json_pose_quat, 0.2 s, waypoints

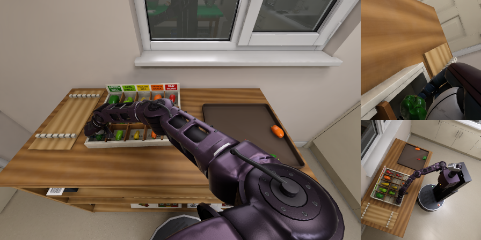R 649 61 35, 31 -10 -95, 31 95 0, 19, tips 13 17 104, 13 60 105, 6 38 53, -9 36 47, -18 35 43. Base. Head -34 49. Camera 116 -45 584, 54 -37 -75, -56 -83 0
{"arm": {"position": [0.649, 0.061, 0.035], "rotation": [0.163, 0.152, 0.975, -0.026], "gripper": 0.019, "thumb": [0.013, 0.017, 0.104], "index": [0.013, 0.060, 0.105], "middle": [0.006, 0.038, 0.053], "ring": [-0.009, 0.036, 0.047], "little": [-0.018, 0.035, 0.043]}, "base": [0.000, 0.000, 0.000], "head": [-0.600, 0.851]}

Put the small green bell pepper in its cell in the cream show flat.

{"arm": {"position": [0.650, 0.061, 0.036], "gripper": 0.018, "thumb": [0.014, 0.016, 0.104], "little": [-0.018, 0.036, 0.042]}}
